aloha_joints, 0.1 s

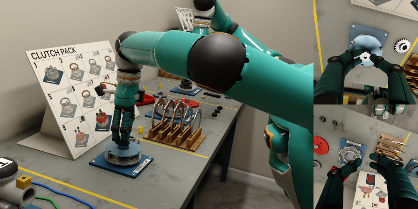R joints 130 92 -60 122 123 -108 -23, 377 -256 203, 0 0 -100, 0 100 0, 17, tips 0 -18 146, 12 16 147, -12 16 147. L joints 135 49 -93 84 -70 84 -38, 563 69 73, 0 0 -100, -16 -99 0, 16, tips 0 17 145, 12 -16 146, -12 -15 146. Torso joints 340. Base. Camera 469 811 406, 2 -95 -30, -99 -6 10
[2.354, 0.861, -1.618, 1.458, -1.223, 1.471, -0.671, 0.13, 0.000, 0.017, 0.145, 0.012, -0.016, 0.146, -0.012, -0.015, 0.146, 2.262, 1.611, -1.053, 2.128, 2.151, -1.880, -0.409, 0.14, 0.000, -0.018, 0.146, 0.012, 0.016, 0.147, -0.012, 0.016, 0.147, 0.340, 0.000, 0.000, 0.000]

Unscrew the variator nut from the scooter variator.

[2.386, 0.861, -1.676, 1.461, -1.187, 1.437, -0.169, 0.01, 0.000, 0.002, 0.139, 0.012, -0.006, 0.142, -0.012, -0.007, 0.143, 2.258, 1.611, -1.055, 2.131, 2.148, -1.876, -0.409, 0.14, 0.000, -0.018, 0.146, 0.012, 0.017, 0.147, -0.012, 0.017, 0.147, 0.342, 0.000, 0.000, 0.000]
